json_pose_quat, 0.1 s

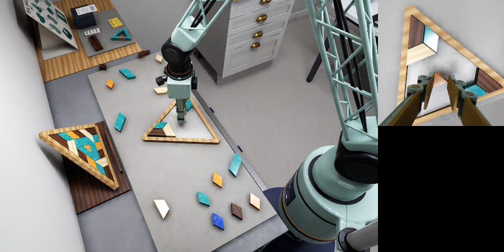R 647 -99 71, 1 0 -100, 25 -97 0, 31. Base. Camera 401 526 926, 19 -55 -81, -95 -31 -1
{"arm": {"position": [0.647, -0.099, 0.071], "rotation": [0.002, -0.992, -0.127, -0.003], "gripper": 0.031}, "base": [0.000, 0.000, 0.000]}

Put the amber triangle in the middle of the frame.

{"arm": {"position": [0.647, -0.099, 0.066], "gripper": 0.021}}
